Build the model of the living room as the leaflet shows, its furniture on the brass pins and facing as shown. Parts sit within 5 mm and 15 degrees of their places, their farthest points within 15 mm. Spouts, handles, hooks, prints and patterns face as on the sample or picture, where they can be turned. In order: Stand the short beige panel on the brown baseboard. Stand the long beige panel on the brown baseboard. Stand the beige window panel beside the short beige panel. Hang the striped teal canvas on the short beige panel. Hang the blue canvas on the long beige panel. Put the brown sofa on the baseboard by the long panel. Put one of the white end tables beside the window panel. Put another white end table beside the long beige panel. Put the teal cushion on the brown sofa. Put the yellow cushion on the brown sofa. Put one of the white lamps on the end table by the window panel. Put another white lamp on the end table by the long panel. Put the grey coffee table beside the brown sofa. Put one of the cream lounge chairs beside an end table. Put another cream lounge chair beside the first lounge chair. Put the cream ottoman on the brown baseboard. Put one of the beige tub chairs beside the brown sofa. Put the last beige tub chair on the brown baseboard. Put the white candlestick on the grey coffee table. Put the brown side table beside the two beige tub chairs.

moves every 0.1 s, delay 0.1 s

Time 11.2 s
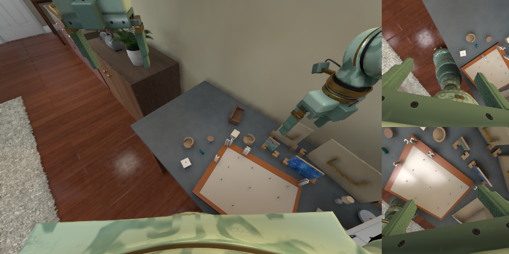C554 R579581309500600500597500524110e633538262 L458543329500600501600500504110e401493284 E498554

hold
hold
hold
hold
hold
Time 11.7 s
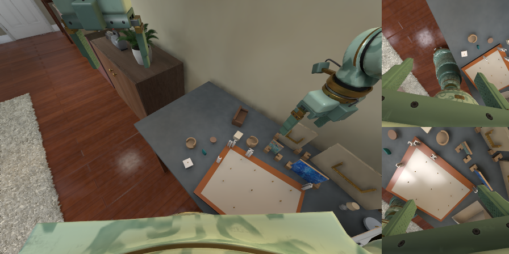C553 R579581309500600500597500524110e633538262 L458543329500600501600500504110e401493284 E498554

R508502505500499500496
R519505511500497500487
R530509518500495500500
R538512523500493500480
R542515527500490500500
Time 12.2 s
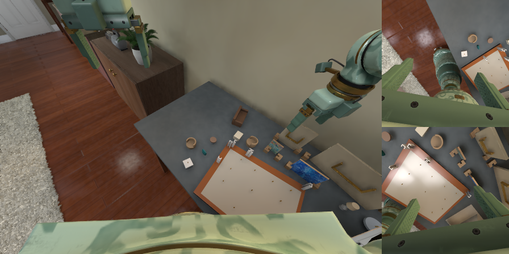C553 R590585317499600500595501530077e633539259 L458543329500600501600500504110e401493284 E498554

R544517530500487500470
R542520531500485499500
R540524532500483499484
R538529529501483499500
R537533525501484499500
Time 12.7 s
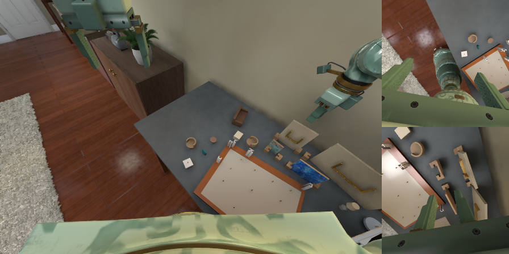C553 R611596332499600499584501554032e632544263 L458543329500600501600500504110e401493284 E498554

R533535518501487499500
R527537513500490500500
R517531508501494500500
R509522504501497499500
R503512501
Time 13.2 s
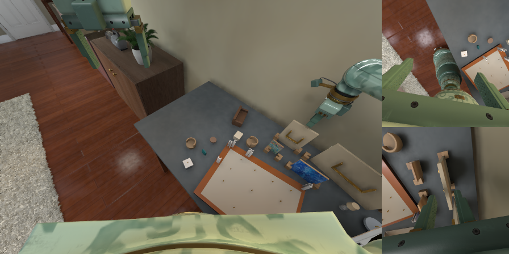C553 R623612339499600499575501566032e629550267 L458543329500600501600500504110e401493284 E498554

hold
hold
hold
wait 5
R498506500501500499500
R497514500502500498500
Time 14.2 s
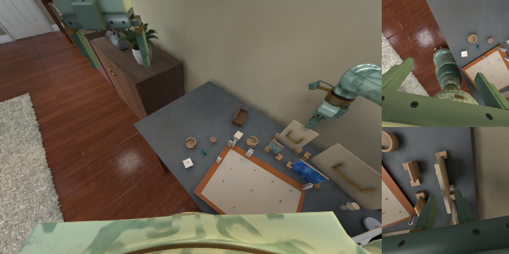C553 R624614339500600500575500567032e629551267 L458543329500600501600500504110e401493284 E498554

R498521499
R500523499
R500521499
R500517499
R500509500
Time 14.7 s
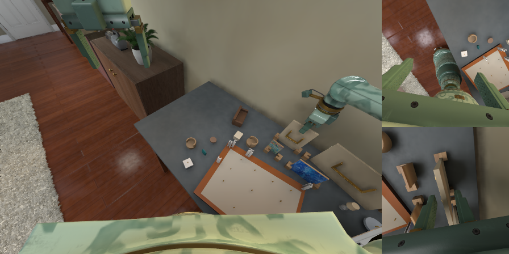C553 R623625339502600501575498567032e628555267 L458543329500600501600500504110e401493284 E498554

hold
hold
R500500499500500500468
hold
hold
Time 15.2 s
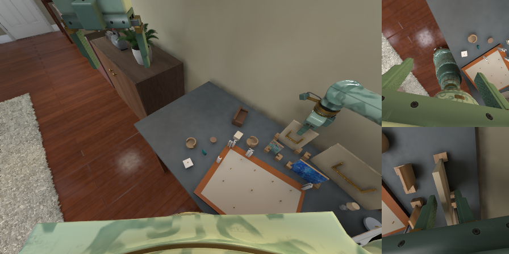C553 R623626339502600502575498567023e627555268 L458543329500600501600500504110e401493284 E498554

hold
hold
hold
R499490500
R499481500
R499474499
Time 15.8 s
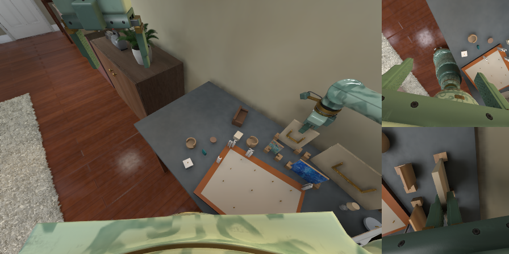C553 R623624339502600502575497567007e628555267 L458543329500600501600500504110e401493284 E498554

R496471499500498500500
R485466499500490500500
R472463497500482500500
R460465495499475501500
R453469494499470501500
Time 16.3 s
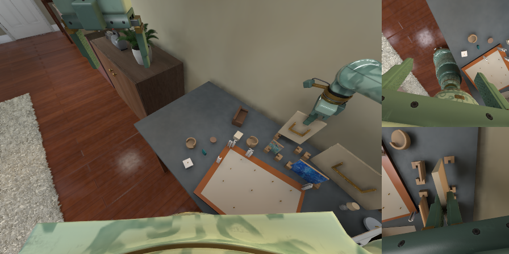C553 R615608338502600502562497579007e630550266 L458543329500600501600500504110e401493284 E498554

R448474493499467501500
R446478492499467501500
R444483491498467501500
R443486490498467501500
R442491489498467500500
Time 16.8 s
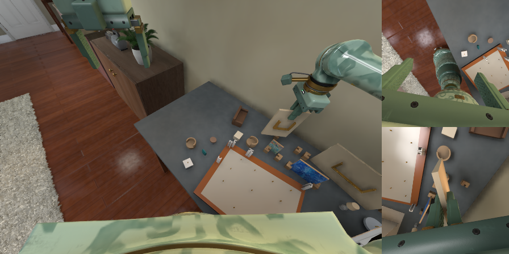C553 R585595333500600501502499600007e626549274 L458543329500600501600500504110e401493284 E498554

R444494488499468500500
R443498488499468501500
R444502488499468501500
R444507488499468500500
R446512489500469500500
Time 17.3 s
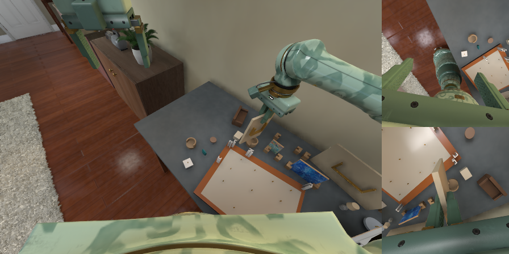C553 R559595328501600500452500588007e618552284 L458543329500600501600500504110e401493284 E498554

R452519490500472501500
R461523492500477501500
R476522494500485501500
R488518496500492500500
R496510498
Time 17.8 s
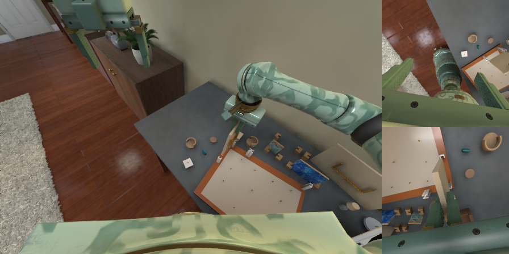C553 R539605323500600500421500562007e604561294 L458543329500600501600500504110e401493284 E498554

hold
R500500500
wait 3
R500500499
R500503499
R500505499501500500500
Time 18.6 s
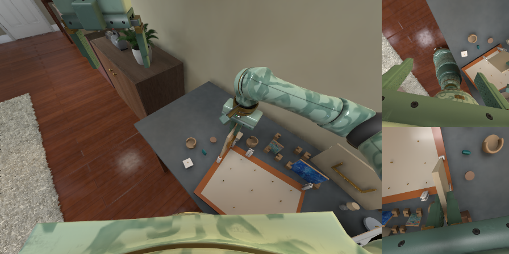C553 R538607323500600500421500561007e603564293 L458543329500600501600500504110e401493284 E498554

R500505499
R500505499501500501500
R500506499
R500506499
R500505500
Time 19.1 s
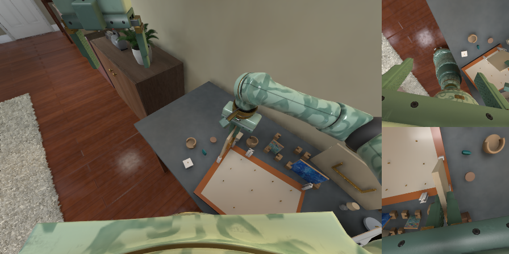C553 R539610323500600501421499561007e604566292 L458543329500600501600500504110e401493284 E498554

R500505500
R500506499
R500506499
R500506499
R500506499
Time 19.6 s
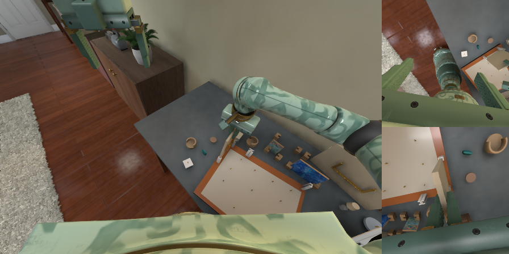C553 R539613323500600502421499561007e603568291 L458543329500600501600500504110e401493284 E498554

R500506499
R500506499
R500506499
R500506499
R500506499
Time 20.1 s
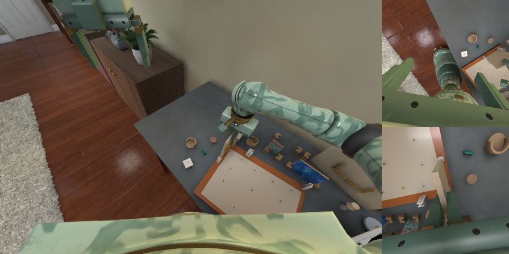C553 R538616323500600502421499561007e603570290 L458543329500600501600500504110e401493284 E498554

R500506500
R500506500
R500506499
R500506499
R500506499
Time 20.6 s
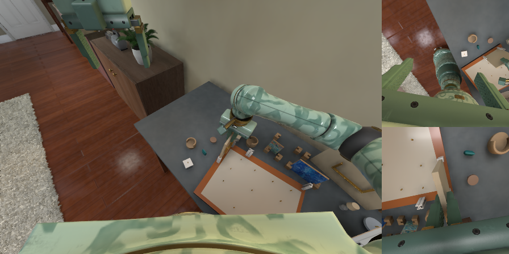C553 R538619323500600502421499561007e603572289 L458543329500600501600500504110e401493284 E498554

R500506499
R500506499
R500506499
R500505499
R500508499
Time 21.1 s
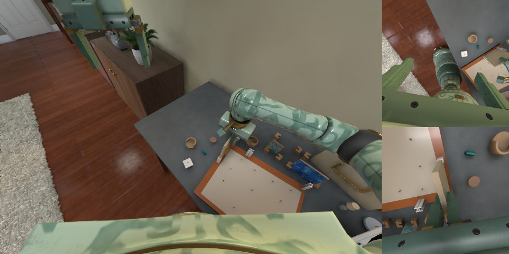C553 R538622323500600502421499561007e602573289 L458543329500600501600500504110e401493284 E498554

R500510499
R500513499
R501515499
R500500501
R501500500
